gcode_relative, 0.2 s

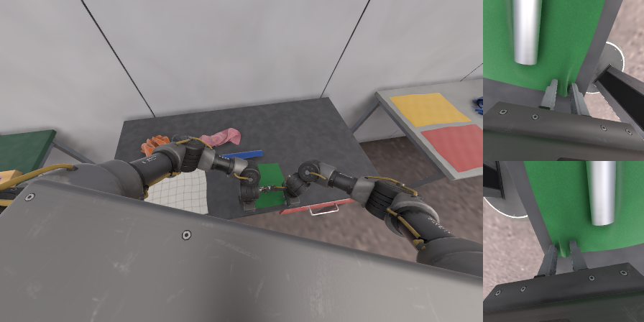R 397 -155 813, 0 0 -100, 94 35 0, 25. L 330 29 813, 0 0 -100, -94 -35 0, 24. Base. Head 12 60. Camera 114 14 1623, 49 10 -87, 21 -98 0

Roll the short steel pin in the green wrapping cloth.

T1 G91 G1 X1.8 Y0.6 Z0.0 A-0.1 B0.0 C0.0 S20.8
T2 G91 G1 X2.3 Y0.7 Z0.0 A-0.1 B0.0 C-0.2 S20.3
